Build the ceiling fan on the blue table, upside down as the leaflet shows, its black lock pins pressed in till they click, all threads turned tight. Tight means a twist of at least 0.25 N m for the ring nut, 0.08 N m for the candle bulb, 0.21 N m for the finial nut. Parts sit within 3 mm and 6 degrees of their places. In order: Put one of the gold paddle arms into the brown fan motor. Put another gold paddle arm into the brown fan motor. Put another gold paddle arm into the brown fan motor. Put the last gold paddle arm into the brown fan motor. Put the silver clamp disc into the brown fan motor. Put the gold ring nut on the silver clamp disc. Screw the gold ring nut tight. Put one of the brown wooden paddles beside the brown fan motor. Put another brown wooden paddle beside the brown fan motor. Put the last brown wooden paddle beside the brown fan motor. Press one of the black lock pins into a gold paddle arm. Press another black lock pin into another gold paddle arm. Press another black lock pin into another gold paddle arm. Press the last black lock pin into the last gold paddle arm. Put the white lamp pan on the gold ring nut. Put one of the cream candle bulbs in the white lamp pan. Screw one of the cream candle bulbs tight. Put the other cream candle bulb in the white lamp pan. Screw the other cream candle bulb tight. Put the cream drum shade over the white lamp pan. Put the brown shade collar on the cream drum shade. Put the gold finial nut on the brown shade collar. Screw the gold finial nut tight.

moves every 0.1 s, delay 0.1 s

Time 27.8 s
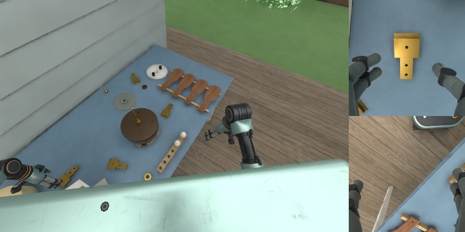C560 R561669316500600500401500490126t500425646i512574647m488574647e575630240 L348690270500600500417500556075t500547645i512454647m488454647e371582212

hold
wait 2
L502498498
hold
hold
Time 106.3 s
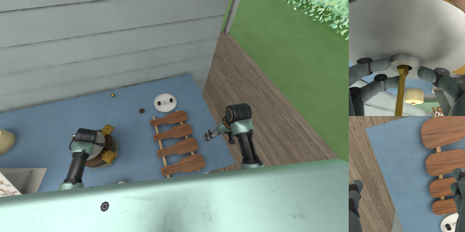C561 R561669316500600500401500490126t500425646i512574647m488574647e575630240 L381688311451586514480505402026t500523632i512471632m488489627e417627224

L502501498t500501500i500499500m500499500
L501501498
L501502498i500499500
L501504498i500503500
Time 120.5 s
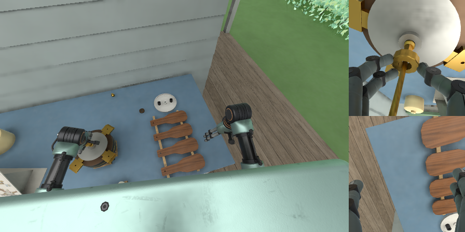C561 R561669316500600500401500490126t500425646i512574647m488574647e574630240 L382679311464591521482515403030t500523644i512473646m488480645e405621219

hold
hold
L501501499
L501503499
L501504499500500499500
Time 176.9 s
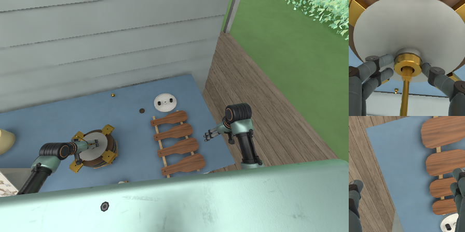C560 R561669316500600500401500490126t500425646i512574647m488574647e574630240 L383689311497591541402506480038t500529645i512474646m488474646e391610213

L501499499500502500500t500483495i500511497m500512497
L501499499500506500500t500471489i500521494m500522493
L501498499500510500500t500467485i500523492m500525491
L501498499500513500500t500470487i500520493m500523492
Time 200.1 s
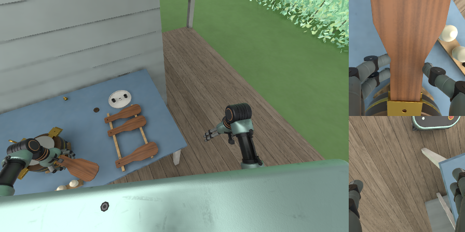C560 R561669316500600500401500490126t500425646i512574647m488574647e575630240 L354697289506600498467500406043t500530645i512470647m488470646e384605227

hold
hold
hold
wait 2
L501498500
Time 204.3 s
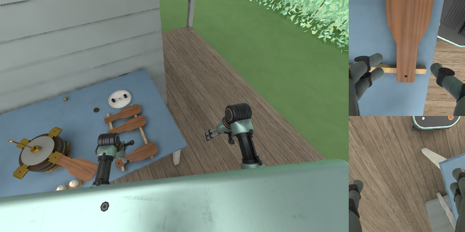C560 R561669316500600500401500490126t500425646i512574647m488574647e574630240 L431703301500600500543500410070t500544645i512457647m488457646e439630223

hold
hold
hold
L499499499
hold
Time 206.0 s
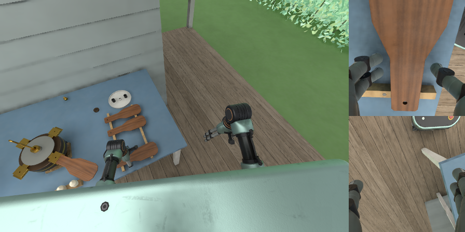C560 R561669316500600500401500490126t500425646i512574647m488574647e574630240 L431723301500600500543500410070t500544645i512457647m488457646e439631229

Lt500488500i500512499m500512500
Lt500488500i500512500m500512500
Lt500489500i500511500m500511500
Lt500492498m500506499
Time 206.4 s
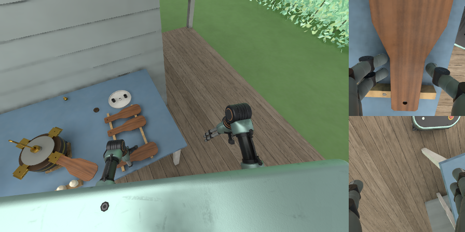C561 R561669316500600500401500490126t500425646i512574647m488574647e574630240 L431723301500600500543500410049t500533645i512468646m488468646e439631229

Lt500481495i500514497m500514497
L500500499t500469488i500523493m500523493
Lt500469487i500524492m500525492
Lt500469488i500525492m500526492
Lt500471489i500524493m500524493
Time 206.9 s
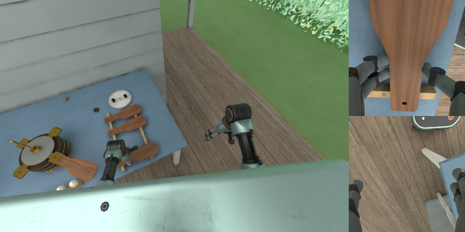C560 R561669316500600500401500490126t500425646i512574647m488574647e574630240 L431724301500600500543500410043t500530645i512470646m488470646e439631229

Lt500472490i500523493
Lt500473491m500523494
Lt500474491i500522494
hold
L500497499m500522494
L500493499t500474491i500521494
L500484499t500475491
L500475499500499500500m500521494
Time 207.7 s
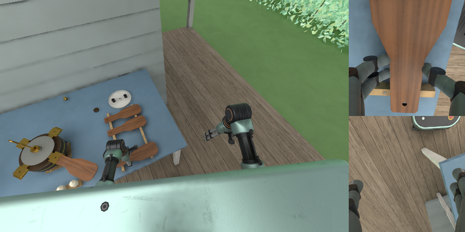C561 R561669316500600500401500490126t500425646i512574647m488574647e574630240 L431720300500600500543500410043t500530645i512470646m488470646e439631228

L499468501500498500500
L498465503500495499500
L495460509499486497500
L490456514498476496500
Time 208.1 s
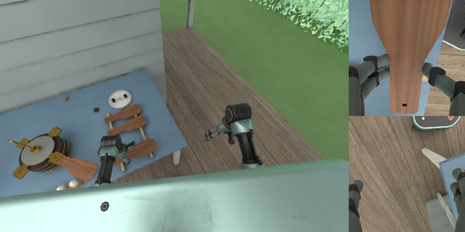C560 R561669316500600500401500490126t500425646i512574647m488574647e574630240 L430705303502600500552499415043t500530645i512470646m488470646e437631225

L481454518497469497500
L471454516495466499500
L464458511495467502500
L462464505495470505500
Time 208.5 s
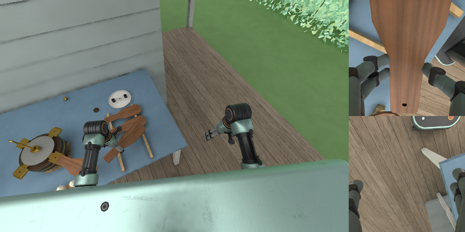C561 R561669316500600500401500490126t500425646i512574647m488574647e574630240 L419686309504600495586495449043t500530645i512470646m488470646e423629232

L468473500495477505500
L478482499497485503500
L489491499499492502500
hold
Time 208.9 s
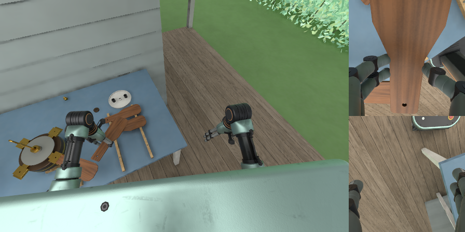C561 R561669316500600500401500490126t500425646i512574647m488574647e575630240 L408678309500600491596498472043t500530645i512470646m488470646e414626235

hold
L500499499500500500500
L500499499
hold
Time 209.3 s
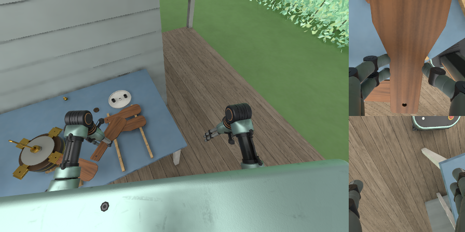C561 R561669316500600500401500490126t500425646i512574647m488574647e574630240 L408678309500600491596498473043t500530645i512470646m488470646e414626236

B501505498
B503515495
B505526493
B506536490
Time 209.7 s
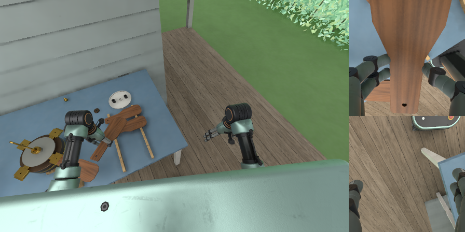C560 R560670316499600500401499490126t500425646i512574647m488574647e571630240 L407678310499600491596498473043t500530645i512470646m488470646e411626236

B508545487
B510553485
B511558483
B512563482
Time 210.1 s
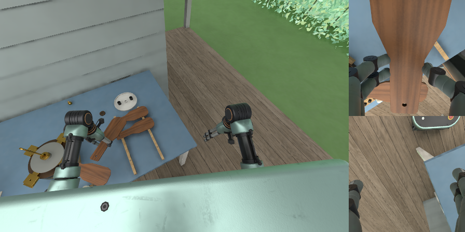C560 R561669316500600500401500490126t500425646i512574647m488574647e574630240 L408678310500600491596498473043t500530645i512470646m488470646e414626236

B512564481
B512565481
B512564481
B512561482
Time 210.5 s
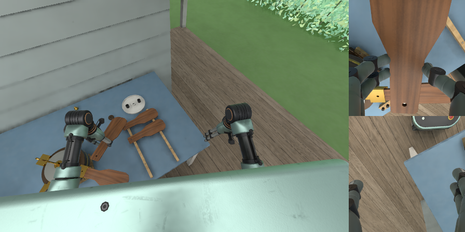C560 R561669316500600500401500490126t500425646i512574647m488574647e575630240 L408678309500600491596498473043t500530645i512470646m488470646e414626236

B511556484
B509549486
B507540488
B506532491
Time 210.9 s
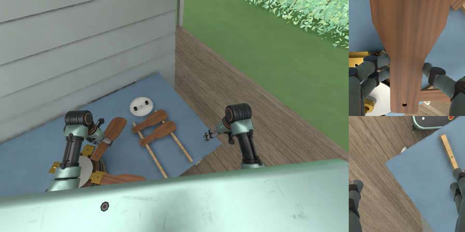C561 R562669316500600500401500490126t500425646i512574647m488574647e577629240 L409679309500600491596497473043t500530645i512470646m488470646e416626235

B504522494
B502511497
hold
hold
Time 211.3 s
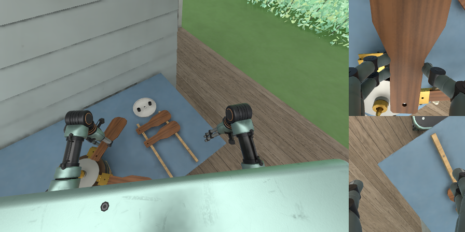C561 R562669316500600500401500490126t500425646i512574647m488574647e576629240 L409678309500600491596497473043t500530645i512470646m488470646e416626235

hold
hold
hold
hold
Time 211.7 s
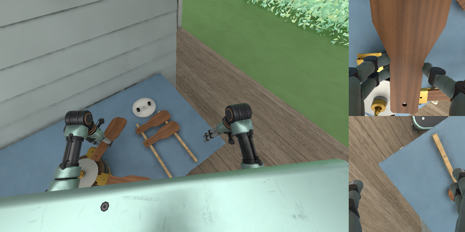C560 R561669316500600500401500490126t500425646i512574647m488574647e574630240 L408678309500600491596498473043t500530645i512470646m488470646e414626236

hold
hold
hold
L488497500500496502500
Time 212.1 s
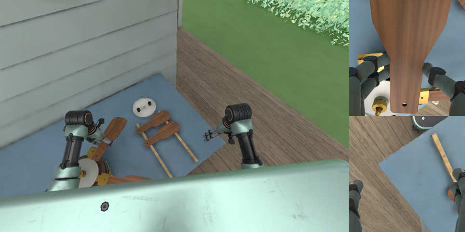C561 R561669316500600500401500490126t500425646i512574647m488574647e574630240 L408678309500600491596498473043t500530645i512470646m488470646e414626236

L472496501499492504500
L456496503499487505500
L446496503499484506500
L440495501499481507500t500476492
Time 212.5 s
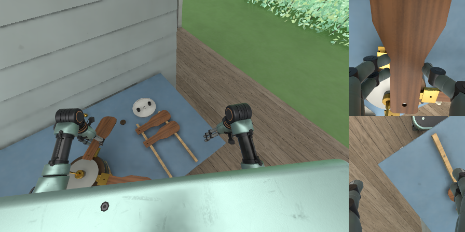C561 R561669316500600500401500490126t500425646i512574647m488574647e574630240 L390677311494599488599505491043t500530645i512470646m488470646e403620239

L439496498500479507500
L438499495501477506500
L440501493503476506500
L440504490504474506500
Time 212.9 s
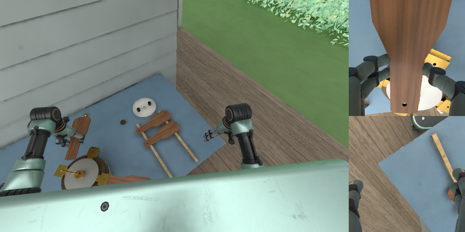C561 R561669316500600500401500490126t500425646i512574647m488574647e575630240 L363677309490598486596513525043t500530645i512470646m488470646e391612241

L439506487505472506500
L440508482507471506500
L441510479508470506500
L447514473508468505500
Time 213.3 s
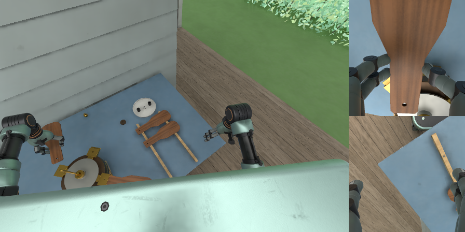C561 R561669316500600500401500490126t500425646i512574647m488574647e575630240 L336681302488599490574516565043t500530645i512470646m488470646e383604242

L454517468508466503500
L465519464509466500500
L477519466509468498500
L487515471507474497500
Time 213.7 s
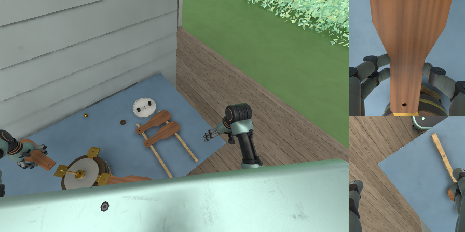C561 R561669316500600500401500490126t500425646i512574647m488574647e575630240 L320690288492600496533506594043t500530645i512470646m488470646e380600242

L493509480505482498500
L498505489502491499500
hold
hold
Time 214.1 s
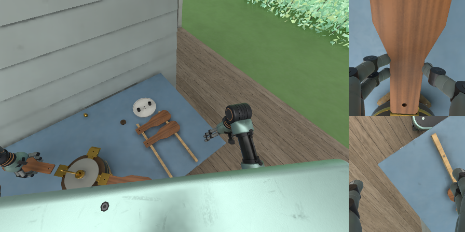C560 R561669316500600500401500490126t500425646i512574647m488574647e575630240 L318693283495600500516501599043t500530645i512470646m488470646e379599242

L501498500
hold
hold
hold
hold
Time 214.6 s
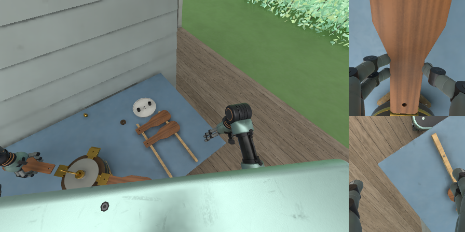C560 R561669316500600500401500490126t500425646i512574647m488574647e575630240 L318693283495600500517501599043t500530645i512470646m488470646e379599243

L502498499
hold
hold
hold
L502500499
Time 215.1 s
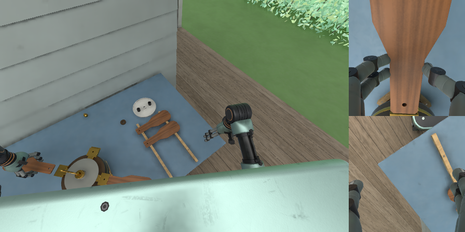C560 R561669316500600500401500490126t500425646i512574647m488574647e575630240 L318693283495600499517501599043t500530645i512470646m488470646e379599242

L504502499
L505503499
L504503499
L504503499
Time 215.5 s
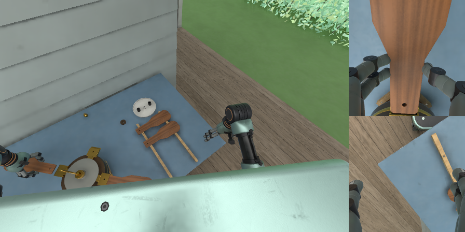C560 R561669316500600500401500490126t500425646i512574647m488574647e575630240 L319695283495600499517501599043t500530645i512470646m488470646e380600242

L505502499
L506502499
L505501499
L505500498
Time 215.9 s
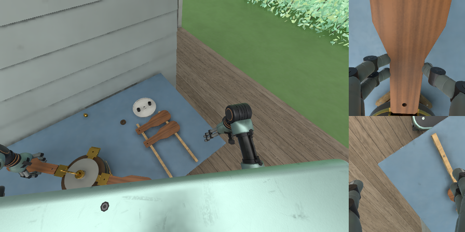C560 R561669316500600500401500490126t500425646i512574647m488574647e575630240 L321696283495600499517501599043t500530645i512470646m488470646e380601241

L506499498
L506498498
L507498498
L507498498
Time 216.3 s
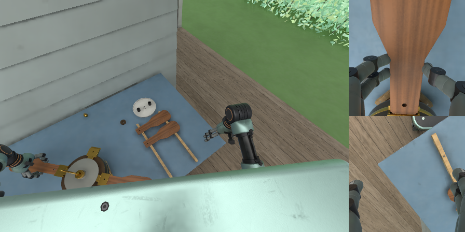C560 R561669316500600500401500490126t500425646i512574647m488574647e575630240 L323697283495600499517501599043t500530645i512470646m488470646e380601237

L507498498
L506498499
L507498498
L507498498
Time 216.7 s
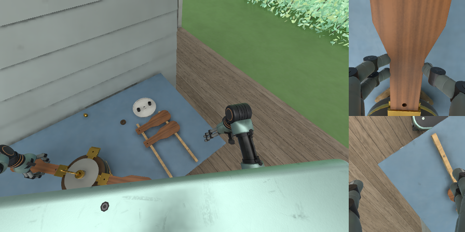C560 R561669316500600500401500490126t500425646i512574647m488574647e575630240 L326697283495600500517501599043t500530645i512470646m488470646e380601234

L507498498
L507498498
L507498498501500500500
L506499498
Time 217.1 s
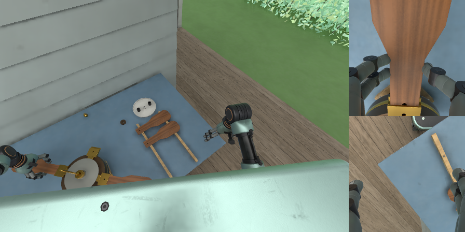C560 R561669316500600500401500490126t500425646i512574647m488574647e575630240 L328696282495600500517501599043t500530645i512470646m488470646e380601230

L506499499
L507498499
L507498498
L506498498
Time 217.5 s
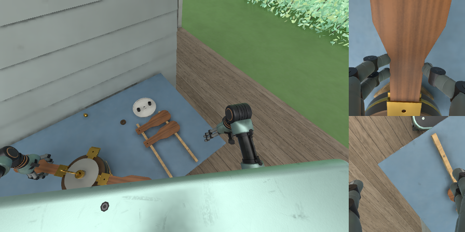C560 R561669316500600500401500490126t500425646i512574647m488574647e575630240 L331697282495600500517501599043t500530645i512470646m488470646e380601228

L506498498
L505498499
hold
hold
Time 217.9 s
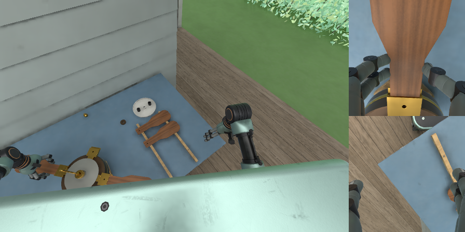C560 R561669316500600500401500490126t500425646i512574647m488574647e575630240 L333696281495600500517501599043t500530645i512470646m488470646e380600226

hold
Lt500488497i500511497m500511497
Lt500501500i500501500m500501500
Lt500501500i500498500m500499500
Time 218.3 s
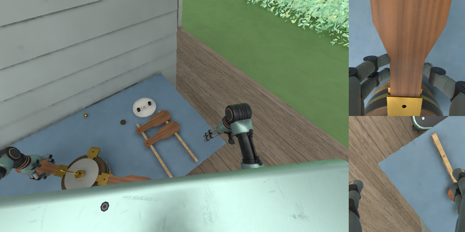C560 R561669316500600500401500490126t500425646i512574647m488574647e575630240 L333697281495600500517501599045t500531645i512470646m488470646e380600226

Lt500502500i500497500m500497500
Lt500502500i500496500m500496500
Lt500508500i500493500m500492500
Lt500511500i500490500m500490500
hold
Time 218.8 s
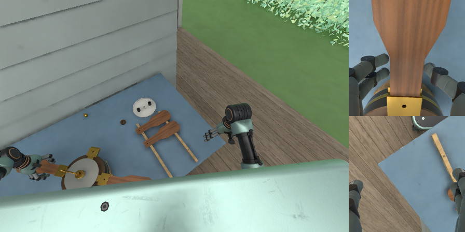C560 R561669316500600500401500490126t500425646i512574647m488574647e575630240 L333696281495600500517501599057t500537645i512464646m488463646e380600226

hold
hold
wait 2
L502498499
L502497499
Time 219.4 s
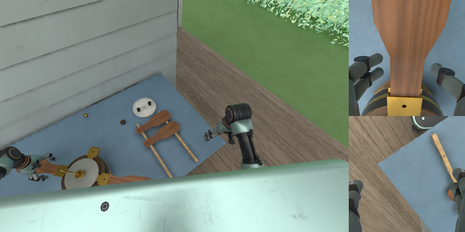C560 R561669316500600500401500490126t500425646i512574647m488574647e575630240 L333696281495600500517501599070t500544645i512457646m488457646e380600226

L501489499
L501478500
L507471503498507500500
L515469509495520500500
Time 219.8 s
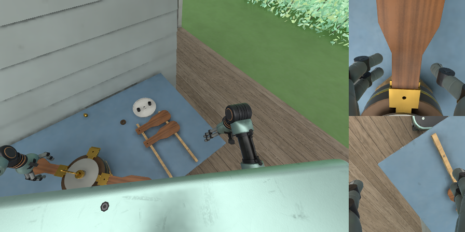C560 R561669316500600500401500490126t500425646i512574647m488574647e575630240 L334689282495600499520502598070t500544645i512457646m488457646e376595223

L521472515494530500500
L525480519494535499500
L531487523495536499500
L538494527498536498500
